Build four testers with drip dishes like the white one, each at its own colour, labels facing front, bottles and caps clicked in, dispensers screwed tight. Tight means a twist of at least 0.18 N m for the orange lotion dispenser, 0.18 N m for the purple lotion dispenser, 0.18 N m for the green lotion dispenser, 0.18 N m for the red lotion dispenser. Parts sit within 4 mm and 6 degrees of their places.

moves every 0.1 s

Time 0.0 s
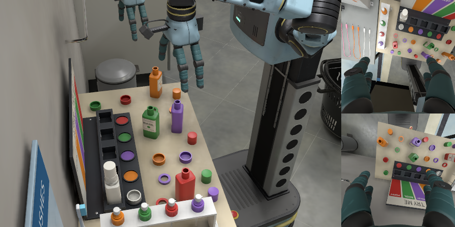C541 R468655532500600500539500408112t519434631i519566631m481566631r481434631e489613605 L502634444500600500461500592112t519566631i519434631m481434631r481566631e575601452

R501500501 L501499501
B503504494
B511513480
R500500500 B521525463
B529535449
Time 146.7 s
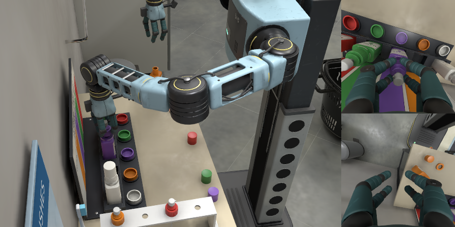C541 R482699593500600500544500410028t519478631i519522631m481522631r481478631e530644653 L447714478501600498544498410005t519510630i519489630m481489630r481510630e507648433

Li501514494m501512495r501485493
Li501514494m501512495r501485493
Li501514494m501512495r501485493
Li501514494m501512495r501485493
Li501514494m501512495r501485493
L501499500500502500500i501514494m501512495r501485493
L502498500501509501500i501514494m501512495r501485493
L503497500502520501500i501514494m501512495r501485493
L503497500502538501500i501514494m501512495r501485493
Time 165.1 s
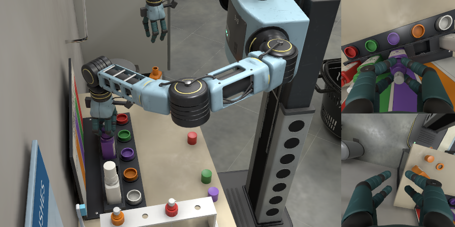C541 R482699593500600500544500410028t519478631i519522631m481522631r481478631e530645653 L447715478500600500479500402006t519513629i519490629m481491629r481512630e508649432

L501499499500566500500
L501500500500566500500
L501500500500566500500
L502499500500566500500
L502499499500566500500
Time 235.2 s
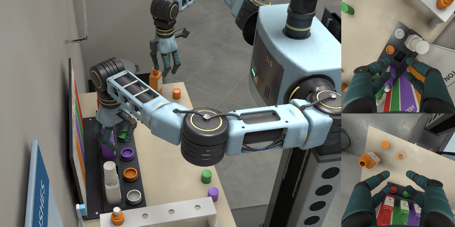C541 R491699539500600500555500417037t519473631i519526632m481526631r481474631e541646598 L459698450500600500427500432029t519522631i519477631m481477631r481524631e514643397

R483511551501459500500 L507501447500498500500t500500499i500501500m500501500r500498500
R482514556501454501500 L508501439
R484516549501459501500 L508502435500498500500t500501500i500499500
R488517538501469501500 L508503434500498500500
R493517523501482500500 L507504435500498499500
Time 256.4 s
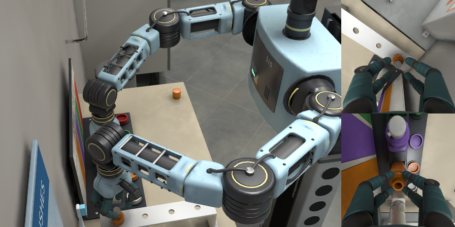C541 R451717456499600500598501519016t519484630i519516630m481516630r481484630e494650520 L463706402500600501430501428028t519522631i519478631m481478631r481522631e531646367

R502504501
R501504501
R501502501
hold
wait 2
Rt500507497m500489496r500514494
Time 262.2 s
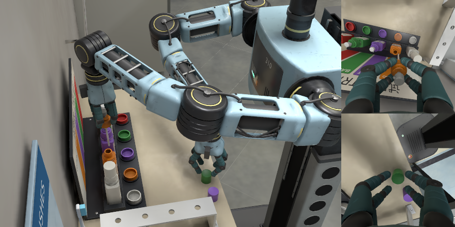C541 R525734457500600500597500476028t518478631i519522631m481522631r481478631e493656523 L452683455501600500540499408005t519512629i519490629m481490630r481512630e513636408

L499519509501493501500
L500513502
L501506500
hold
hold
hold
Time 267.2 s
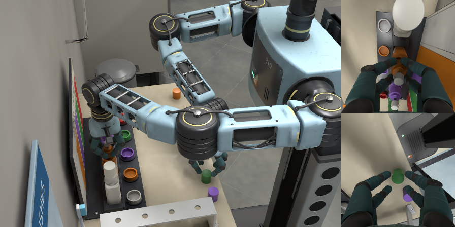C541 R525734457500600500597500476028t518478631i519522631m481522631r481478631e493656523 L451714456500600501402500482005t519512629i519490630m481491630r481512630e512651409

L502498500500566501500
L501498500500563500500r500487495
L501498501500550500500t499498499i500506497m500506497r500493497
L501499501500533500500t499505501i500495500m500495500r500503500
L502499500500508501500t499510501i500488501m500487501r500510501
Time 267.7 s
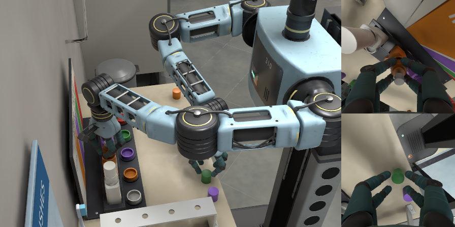C541 R525734457500600500597500476028t518478631i519522631m481522631r481478631e493656523 L451714457501600501422500563008t519513630i519489630m481489630r481513630e512651410

L502498500500485501500t499511501i500487501m500486501r500511501
L502498500500462500500t500509501i500487501m500487501r500510501
L501499500500446500500t500503501i500494501m500494501r500504501
L501500500500438500500i500499500m500499500r500501500
L501500500500435500500t500495500i500504500m500505500r500496500
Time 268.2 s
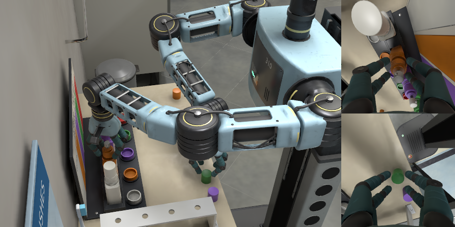C541 R525734457500600500597500476028t518478631i519522631m481522631r481478631e493656523 L451713457500600500401500511032t519524631i519476631m481475631r481523631e512651409

L501499500500434499500i500505500
L502499500500434499500t500499500i500502500m500502500r500499500
L502499500500434500500t500496499i500505499m500506499r500494499
L502499500500434500500t500499500i500500501m500501500r500499500
L501499500500434500500t500495499i500506499m500506498r500493498
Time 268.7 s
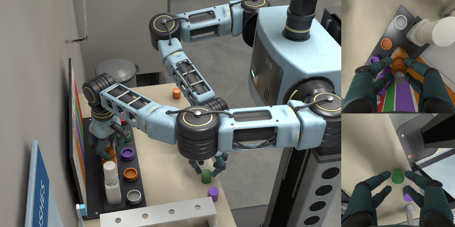C541 R525734457500600500597500476028t518478631i519522631m481522631r481478631e493656523 L451713456500600500440500420022t519518631i519481631m481482631r481518631e512651409

L501499500500434500500t500501500i500500501m500499500r500501500
L501500500500434500500
L501500500500436500500t500496501i500504501m500503501r500497501
L502500500500447500500t500496501i500505500m500503501
L502499500500462500500t500495500i500506499m500504500
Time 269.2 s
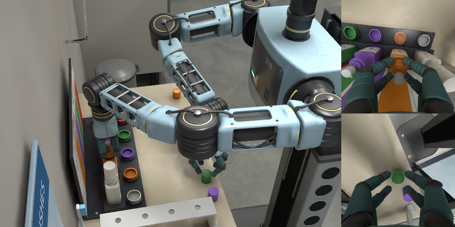C541 R525734457500600500597500476028t518478631i519522631m481522631r481478631e493656523 L451714456500600500535500406015t519515631i519484632m481484631r481516631e512651409

L502499500500488500500t500495500i500506500m500505500r500495500
L501500500500513500500t500499500i500504500m500505500r500499500
L501500500500538500500t500498499i500503499m500503499r500497499
L501500500500554500500t500494497i500509496m500508496r500490496
L502500500500562500500t500490495i500514493m500514493r500484493
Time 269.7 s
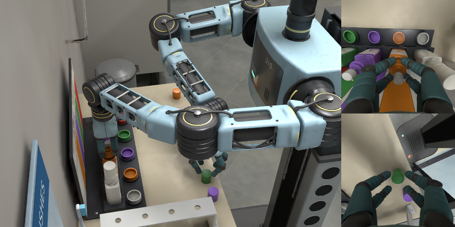C541 R525734457500600500597500476028t518478631i519522631m481522631r481478631e493656523 L451714456500600500511500401008t519513631i519488631m481487631r481514631e512651409

L502500500500565500500t500490495i500515492m500515493r500483492
L502499501500566500500t500491496i500514493
L501499501500566500500r500485493
L501499501500566500500
L502499500500566500500
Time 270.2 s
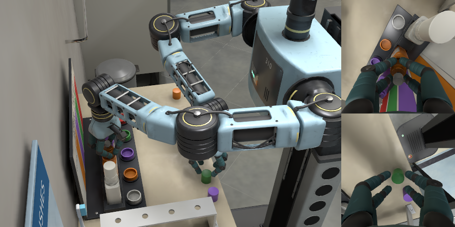C541 R525734457500600500597500476028t518478631i519522631m481522631r481478631e493656523 L451714457500600500420500439003t519510629i519490630m481489630r481512630e512651410

L502499500500566500500
L502499500500566501500
L501499500500566501500
L501498500500564500500i500513494m500512495
L501498500500553500500t499498499i500507497m500507497r500491496
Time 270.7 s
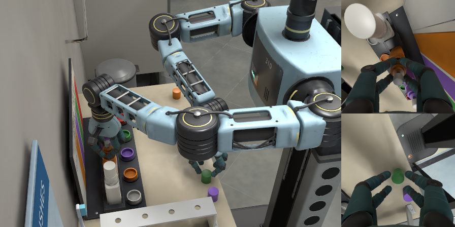C541 R525734457500600500597500476028t518478631i519522631m481522631r481478631e493656523 L451714456500600500407500538003t519509629i519490630m481489630r481512630e512652409

L502498501500538500500t499507501i500496500m500497500r500503499
L502498501500513501500t499513502i500488501m500489501r500510501
L502498500500488500500t499513502i500487501m500488501r500511501
L502499500500463500500t500510501i500487501m500489501r500510501
L501499500500446500500t500503500i500494500m500495500r500505500
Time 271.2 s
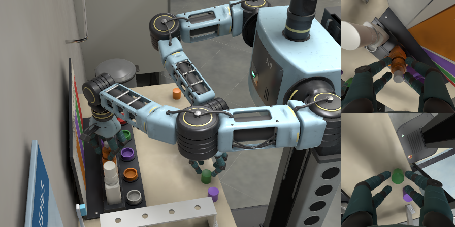C541 R525734457500600500597500476028t518478631i519522631m481522631r481478631e493656523 L451714457500600500412500548029t518523631i519478631m481478631r481522631e512651409

L501500500500437500500i500499500m500499500r500501500
L501499500500434500500t500495500i500505500m500505500r500496500
L501499500500434500500t500497499i500505499m500505499r500494499
L502499500500434500500t500496500i500504500m500504500r500496500
L502500500500434500500t500496499i500505499m500505499r500494499
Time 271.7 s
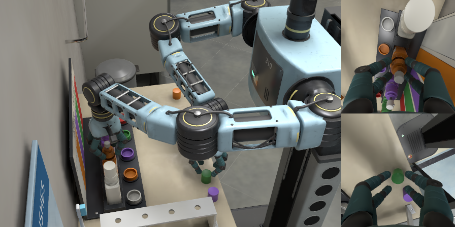C541 R525734457500600500597500476028t518478631i519522631m481522631r481478631e493656523 L451714457500600500413500451025t519520631i519480631m481480631r481519631e512651409

L501500500500434500500t500499500i500501500m500501500r500499500
L501500500500434500500t500497499i500506498m500505498r500494498
L501499500500434500500t500501501i500499501m500499501r500502501
L502499500500435500500r500502501
L502499500500437500500t500497501i500502501m500502501r500497501
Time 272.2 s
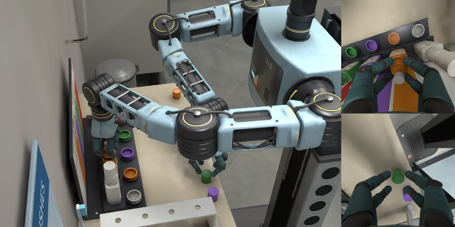C541 R525734457500600500597500476028t518478631i519522631m481522631r481478631e493656523 L451714457500600500499500400021t519519631i519482631m481482631r481517631e512651409

L502499500500447500500t500495500i500504500m500504500
L501500500500460500500t500494500i500505500m500505500r500495500
L501500500501477500500t500494500i500505500m500505500r500495500
Lt500499500i500503500m500501500r500499500
Lt500496498i500506498m500506498r500494497
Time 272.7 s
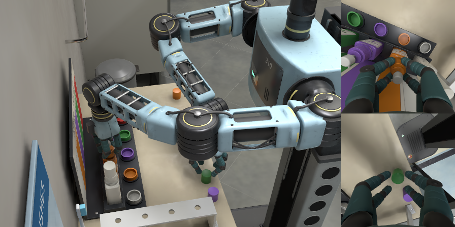C541 R525734457500600500597500476028t518478631i519522631m481522631r481478631e493656523 L451714456500600500552500415011t519513632i519486631m481486631r481513632e512652409

Lt500493496i500511495m500512495r500488494
Lt500490495i500515493m500516493r500484493
L501499500499502500500
L502499500499510500500m500513494
L502499500500522500500
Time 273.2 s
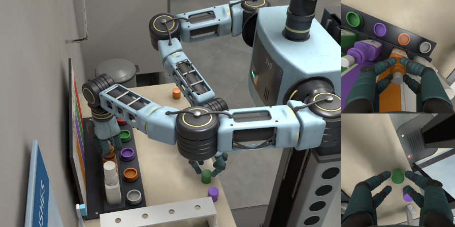C541 R525734457500600500597500476028t518478631i519522631m481522631r481478631e493656523 L451714456500600500551500414006t519511630i519489630m481489630r481510630e512652410

L502499500500540500500
L501499500500554500500
L501499500500563500500
L502499500500565500500
L502499501500566500500
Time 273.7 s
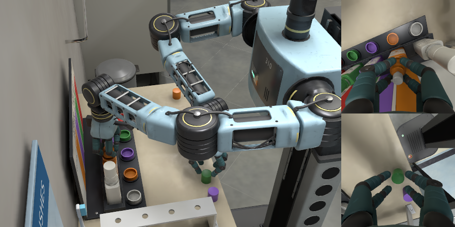C541 R525734457500600500597500476028t518478631i519522631m481522631r481478631e493656523 L451714456500600500471500404006t519510629i519489630m481489630r481510630e512652409

L502499501500566501500
L502499500500566501500
L501499500500566500500
L501499500500566500500
L501499500500566500500
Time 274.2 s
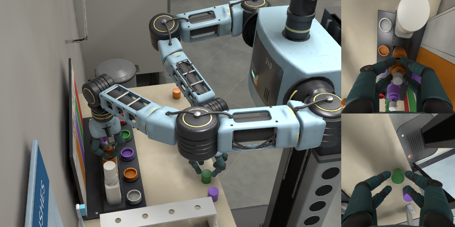C541 R525734457500600500597500476028t518478631i519522631m481522631r481478631e493656523 L451714456500600500406500467005t519510629i519489630m481489630r481510630e512652410

L502499500500566501500
L502499500500564501500m500512494
L502499500500553500500t499498499i500507497m500506497r500492496
L501499500500538500500t499506501i500496500m500496500r500504500
L501498501500512500500t500512502i500489501m500489501r500511501
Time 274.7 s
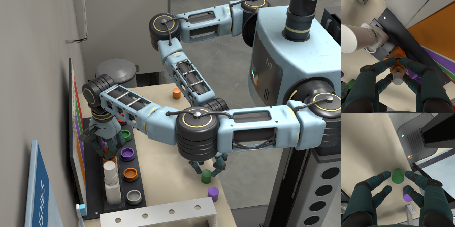C541 R525734457500600500597500476028t518478631i519522631m481522631r481478631e493656523 L451714456500600500421500561008t519512630i519488630m481488630r481512630e512652409

L502498501500488500500t500512501i500488501m500488501r500512500
L502498500500463500500t500509501i500489501m500488501r500511501
L501499500500446500500t500503500i500495500m500495500r500505500
L501500500500437500500i500499500m500499500r500501500
L501500500500435500500t500495500i500505500m500505500r500496500
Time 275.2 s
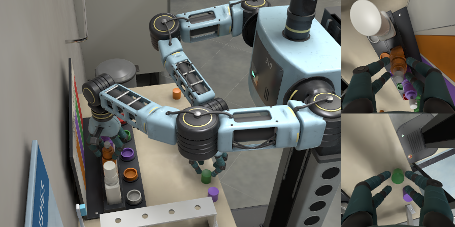C541 R525734457500600500597500476028t518478631i519522631m481522631r481478631e493656523 L451714457500600500401500511032t519524631i519476631m481476631r481524631e512652410

L502500500500434500500t500497499i500505499m500505499r500495499
L502499500500434500500t500496500i500504500m500504500r500496500
L501499500500434500500t500497499i500505499m500505499r500495499
L501499500500434500500t500501500i500499500m500499500r500501500
L501499500500434500500t500497499i500506498m500506498r500494498
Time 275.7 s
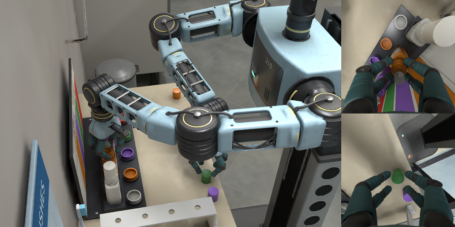C541 R525734457500600500597500476028t518478631i519522631m481522631r481478631e493656523 L451714457500600500440500420021t519519630i519482630m481482630r481518630e512652409

L502499500500434500500t500500501i500499501m500499501r500501501
L501499500500434500500i500499501r500501501
L501500500500436500500t500497501i500502501m500502501r500498501
L501500500500447500500t500495500i500504500m500504500r500496500e501497501
L502500500500463500500t500495500i500505500m500505500r500495500
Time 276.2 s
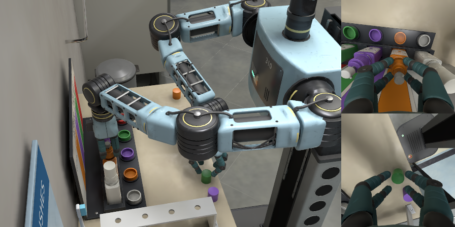C541 R525734457500600500597500476028t518478631i519522631m481522631r481478631e493656523 L451714457500600500528500404018t519517631i519483631m481483631r481517631e512652410

L502499500500488500500t500495500i500505500m500505500r500495500
L501499500501513500500t500495500i500504500m500504500r500495500
L501500500501537500500t500497499i500503499m500503499r500496499
L501500500500554500500t500494497i500509496m500509496r500491496
L502500500500563500500t500491495i500515493m500514493r500485493
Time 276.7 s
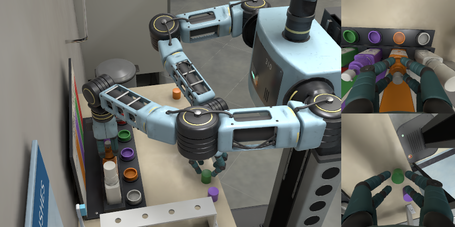C541 R525734457500600500597500476028t518478631i519522631m481522631r481478631e493656523 L451714456500600501511501401008t519511631i519487631m481487631r481512631e512651409

L502499501500565500500i500515493m500515493r500485493
L502499501500566500500m500513494
L502499500500566501500r500487494
L502499500500566501500
L501499500500566501500
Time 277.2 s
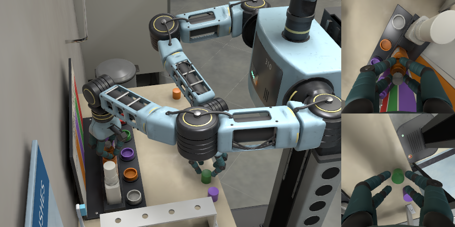C541 R525734457500600500597500476028t518478631i519522631m481522631r481478631e493656523 L451715456500600501420500440005t519510630i519489630m481489630r481511630e512652409

L501499500500566500500
L501499500500566500500
L502498500500566501500
L502498500500564501500i500513494
L501498500500553501500t499498499i500507497m500507497r500493497
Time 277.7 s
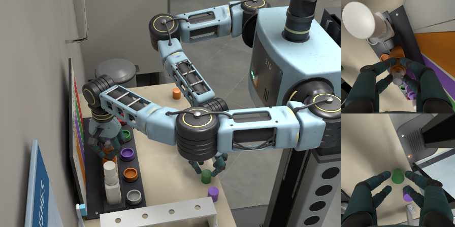C541 R525734457500600500597500476028t518478631i519522631m481522631r481478631e493656523 L451715456500600500407500538005t519510630i519489630m481489630r481511630e512652409

L501499500500538500500t499507501i500496500m500496500r500504500
L501499501500512500500t499512501i500489501m500489501r500511500
L502498501500488500500t499512501i500488501m500488501r500511500
L502498500500463500500t500509501i500488501m500488501r500510501
L502499500500446500500t500503500i500495500m500495500r500504500
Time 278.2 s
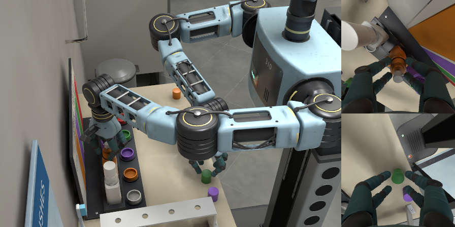C541 R525734457500600500597500476028t518478631i519522631m481522631r481478631e493656523 L451714457500600500412500548029t518523631i519478631m481478631r481522631e512652409

L501499500500437500500i500499500r500501500
L501500500500435500500t500495500i500505500m500505500r500496500
L501499500500434500500t500497499i500505499m500505499r500495499
L501499500500434500500t500497500i500504500m500504500r500497500
L501499500500434500500t500497499i500504499m500504499r500496499
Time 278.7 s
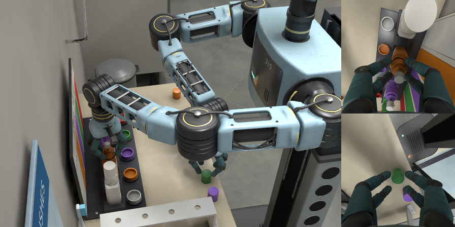C541 R525734457500600500597500476028t518478631i519522631m481522631r481478631e493656523 L451714457500600500413500451024t519520630i519480631m481480630r481520630e512652409

L502500500500434500500t500494498i500509497m500509497r500491497
L502500500500434500500t500499500i500503500m500502500r500498500
L501499500500434500500t500496499i500507498m500507498r500493498
L501499500500434500500t500493498i500511496m500510496r500489496
L501499500500436500500i500511496m500511496
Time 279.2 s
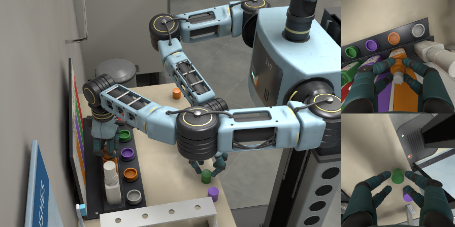C541 R525734457500600500597500476028t518478631i519522631m481522631r481478631e493656523 L451714457500600500499500400011t519515629i519488629m481488628r481512629e512652409

L502499500501447500500t500494498m500509497
L502499500501461500500i500508497r500492497
L502499500500478500500
L502499500500490500500
hold
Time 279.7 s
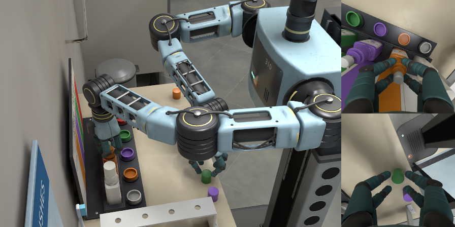C541 R525734457500600500597500476028t518478631i519522631m481522631r481478631e493656523 L451714457500600500552500415008t519513629i519489629m481490628r481511628e512651409

hold
hold
hold
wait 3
L502500500500510500500
L502500500500523500500
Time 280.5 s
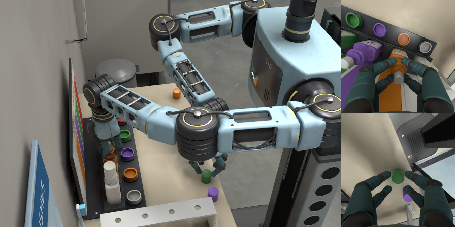C541 R525734457500600500597500476028t518478631i519522631m481522631r481478631e493656523 L451714456500600500546500411008t519513629i519489629m481490628r481511628e512652409

L502500500500541500500
L502500500500554500500
L501500500500562500500
L501500500500565500500
L502500500500566500500
